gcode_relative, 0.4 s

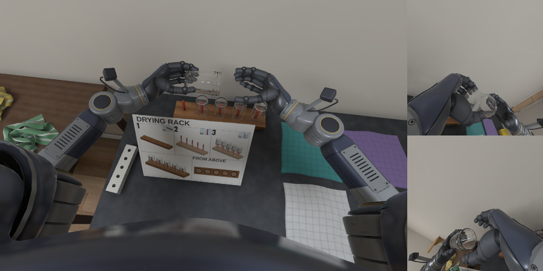R 443 -57 410, 0 100 -1, 100 0 0, 80, tips 15 0 125, 21 94 126, 3 95 126, -13 94 122, -28 95 107. L 450 75 407, -1 -100 -5, -100 1 -1, 50, tips 15 -17 124, 21 -80 125, 4 -82 125, -13 -75 121, -27 -77 109. Base. Head 6 64. Camera 94 6 801, 43 4 -90, 10 -99 0

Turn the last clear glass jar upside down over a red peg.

T1 G91 G1 X0.7 Y-39.0 Z0.0 A0.0 B0.0 C0.0 S67.0
T1 M100 (thumb) 0.2 5.6 0.1
T1 M100 (index) 0.0 -7.3 0.0
T1 M100 (middle) 0.5 -8.6 0.0
T1 M100 (ring) 0.0 -7.3 0.0
T1 M100 (little) 0.5 -7.6 2.3
T2 G91 G1 X23.8 Y19.3 Z-6.5 A13.5 B-4.3 C-2.8 S34.6
